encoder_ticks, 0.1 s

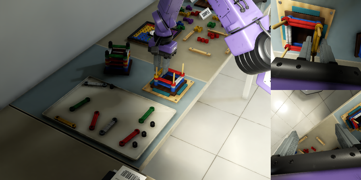R joints 151 10 56 112 -13 -73 88, 359 8 1042, 0 0 -100, 0 100 0, 94. L joints 137 12 3 107 -12 -37 -39, 480 271 849, 0 0 -100, 88 48 0, 24. Torso joints 724. Base. Camera -453 886 1622, 69 -37 -62, -48 -88 0
3762,2158,2683,3322,1900,1213,3050,94,3611,2180,2086,3270,1910,1631,1607,24,724,0,0,2048

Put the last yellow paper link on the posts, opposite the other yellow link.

3762,2158,2683,3323,1900,1214,3050,94,3626,2182,2086,3275,1915,1618,1609,24,724,0,0,2048
